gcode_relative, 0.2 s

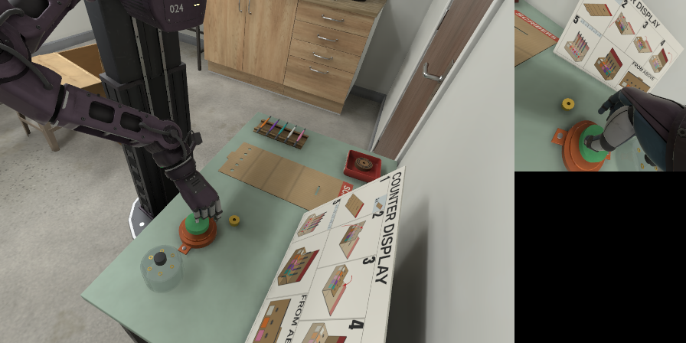R 417 -226 77, 0 7 -100, 100 -2 0, 27, tips 13 12 104, 13 67 105, 5 37 61, -8 34 55, -18 33 50. Base. Camera 709 -490 598, -39 60 -70, 78 62 10

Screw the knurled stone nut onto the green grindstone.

G91 G1 X6.9 Y11.8 Z-0.4 A-1.0 B-0.1 C16.8 S22.9
M100 (index) 0.1 -1.4 0.0
